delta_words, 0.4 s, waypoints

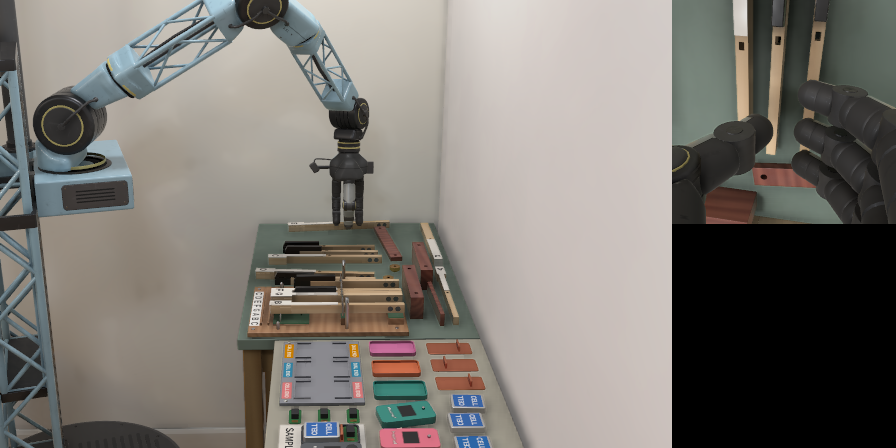R 35 730 2185, 0 99 -12, -3 12 99, 15, tips 0 -21 176, 30 18 178, 0 18 178, -30 18 178. Camera 833, 0 32 95, 100 0 0

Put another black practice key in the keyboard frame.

R left 3 down 35 away 19 tipaway 0 open 1t500500500i500499499m500499499r500500500
